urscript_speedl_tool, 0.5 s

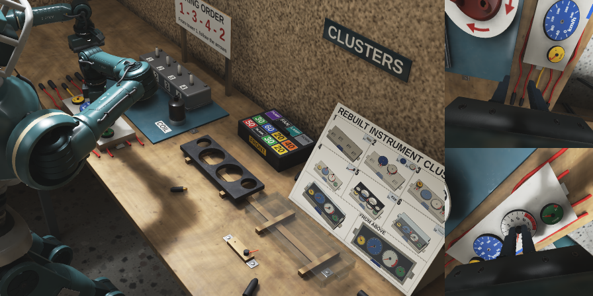R -387 994 1469, 0 100 1, 16 1 -99, 12. L -460 938 1695, 0 100 -1, -83 0 -56, 38. Base. Camera 1049, 0 61 79, 100 0 0

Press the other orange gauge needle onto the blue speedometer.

speedl(in_tool([0.000, 0.000, -0.022, 0.00, 0.00, 0.00]), a=5) # right
rq_move(196) # right
speedl(in_tool([0.000, 0.000, 0.000, 0.00, 0.00, 0.00]), a=5) # left
rq_move(168) # left
set_base([0.000, 0.000, 0.000])
